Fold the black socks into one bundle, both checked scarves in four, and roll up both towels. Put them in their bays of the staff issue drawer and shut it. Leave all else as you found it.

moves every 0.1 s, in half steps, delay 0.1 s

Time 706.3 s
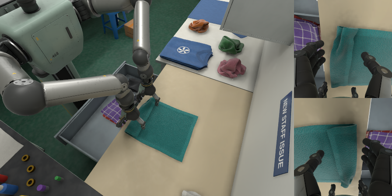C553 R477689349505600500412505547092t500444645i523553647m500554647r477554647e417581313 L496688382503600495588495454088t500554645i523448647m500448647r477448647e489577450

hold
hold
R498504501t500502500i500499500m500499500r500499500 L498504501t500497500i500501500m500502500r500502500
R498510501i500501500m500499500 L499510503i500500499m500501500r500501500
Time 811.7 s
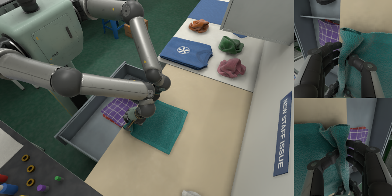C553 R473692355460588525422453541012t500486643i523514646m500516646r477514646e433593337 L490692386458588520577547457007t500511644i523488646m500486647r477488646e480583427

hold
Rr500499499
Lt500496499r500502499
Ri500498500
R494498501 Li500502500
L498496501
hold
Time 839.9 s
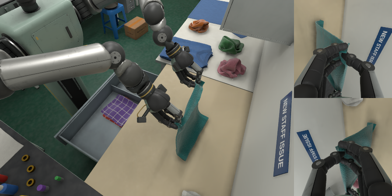C553 R524626319565569469441572536001t500496643i523499643m500514648r477498642e409561312 L548625363562570463563428470001t500505642i523502642m500486647r477496644e487561461

R482514509 L481514510504500507500
R491504505501500502500 Lt500483491
hold
hold
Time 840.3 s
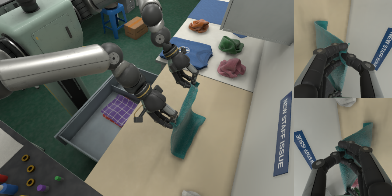C553 R521629321563572471438569537001t500496642i523499643m500514648r477498642e408561311 L545628364559573465566432469001t500505642i523502642m500486648r477496644e487561462

Lt500483490m500518493r500507497
hold
R495502503501500502500 L493502504
R482514509503500505500 L481516510502500504500
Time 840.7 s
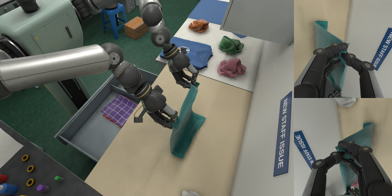C553 R521629321563572471438569537001t500496642i523499643m500514648r477498642e409561311 L545628364559573465566432469001t500504642i523502642m500485648r477496644e487561461

R470526516504500507500 L470528516502500508500
R465532519505500509500 L465532519503500510500
R465532519505500509500 L465532519506500511500
R465534519505498509500 L465534519506502511500r500507497
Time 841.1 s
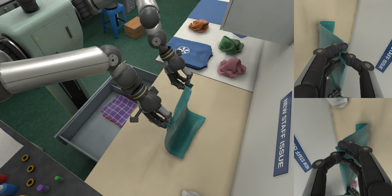C553 R515635324558577473434564539001t500496642i523499643m500514648r477498642e408562310 L539634367554577466570436467001t500504642i523502642m500485648r477496644e487563464

R465534519506498508500 L465534519505502509500
R465534519507500510500 L465534519505500509500
R466532518506500511500r500498499 L465532519505500509500m500519493
R466532518505500509500t500517490 L465532519505500509500
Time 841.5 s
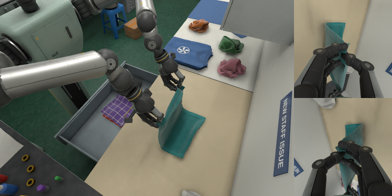C553 R508643328553582477429557542001t500496642i523499643m500514648r477498642e407565308 L532642371549582469574443464001t500504642i523502642m500485648r477496644e488565465

R466532518505500509500 L466532518506500511500i500502500
R468532517506498511500i500497499 L468530517506500511500
R468532517507498512500 L468532517507500512500
R468532517507500512500 L468532517507502512500t500483490i500502499e503508496
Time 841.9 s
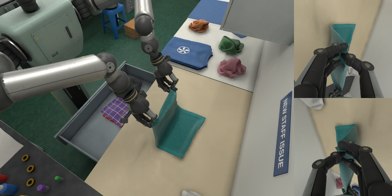C553 R501651331547586481425550543001t500496642i523498643m500514648r477498642e407567307 L525650375542586472578450462001t500504642i523502642m500485648r477496644e489567466

R468532517506500511500t500517490 L468532517506502511500r500508497
R468534517506498511500e504510500 L468532517506500511500
R470534516506498511500 L468532517506500511500
R470532516506500511500m500479492 L467532515507500512500
